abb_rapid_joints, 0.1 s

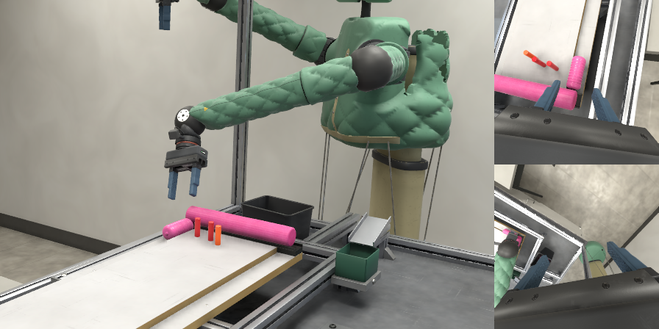R joints 114 10 -92 74 -68 98 -115, 817 133 644, 0 0 -100, 0 -100 0, 110. L joints 96 62 -115 95 57 -81 81, 820 606 216, 17 53 -83, 68 -67 -29, 61. Torso joints 788. Camera 1056 2173 640, -25 -95 -21, -97 24 4
T_ROB_R: MoveAbsJ [114.3,10.5,-92.3,74.2,-67.9,98.2,-115.1], vmax, fine, tool0;
T_ROB_R: g_MoveTo 110.0;
T_ROB_L: MoveAbsJ [95.7,62.2,-114.6,94.6,57.3,-81.0,81.1], vmax, fine, tool0;
T_ROB_L: g_MoveTo 60.7;
Set_torso [788.3];

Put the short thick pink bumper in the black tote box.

T_ROB_R: MoveAbsJ [114.3,10.4,-92.3,74.1,-67.9,98.2,-115.1], vmax, fine, tool0;
T_ROB_L: MoveAbsJ [94.0,62.2,-114.5,93.0,56.4,-78.8,80.4], vmax, fine, tool0;
